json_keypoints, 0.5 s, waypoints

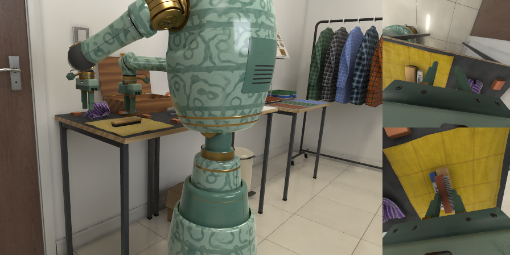R 451 62 864, -1 0 -100, -100 -1 1, 27. L 556 206 879, 0 0 -100, 100 0 0, 40. Base. Camera -625 868 1094, 64 -73 -22, -75 -67 4
{"right": {"points": [452.3, 61.6, 984.2, 474.9, 62.1, 864.0, 427.6, 61.5, 864.4]}, "left": {"points": [555.9, 206.1, 999.3, 585.9, 206.0, 879.2, 525.5, 205.8, 879.3]}, "base": [0.0, 0.0, 0.000]}

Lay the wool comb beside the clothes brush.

{"right": {"points": [449.0, 75.9, 965.9, 471.3, 76.4, 845.9, 426.7, 75.7, 845.9]}, "left": {"points": [555.8, 206.3, 999.2, 585.9, 206.1, 879.2, 525.6, 205.9, 879.3]}, "base": [0.1, -0.1, 0.000]}
